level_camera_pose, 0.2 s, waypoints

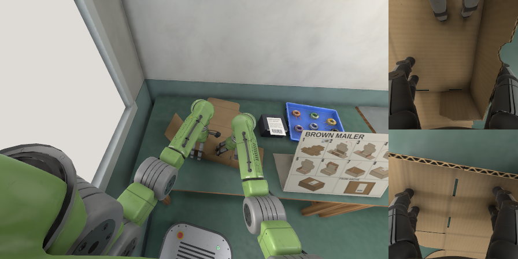R 190 736 389, 0 100 1, -99 0 13, 126, tips 19 -75 146, 18 75 146, -18 75 146, -18 -74 146. L 29 716 426, -1 100 -5, -31 -5 -95, 126, tips 18 74 147, 18 -74 147, -18 -74 146, -18 73 147. Base. Camera 1530, 0 80 60, 100 0 0
R548684347500600501401500513126t500500500i500500500m500500500r500500500 L507679357499600495469495405126t500500500i500500500m500500500r500500500 B500500500

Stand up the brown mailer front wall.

R547688346500600500401500512120t500516505i500484506m500491503r500508503 L507682355498600494469494405126t500497501m500501501r500499501
